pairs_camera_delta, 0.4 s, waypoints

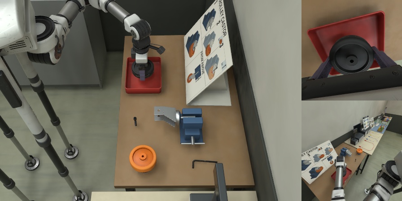R -35 -143 1437, 2 59 81, 0 81 -59, 100. Camera 1150, -3 -58 -81

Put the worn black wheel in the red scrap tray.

position x=+0 y=+11 z=+15 grip=-15
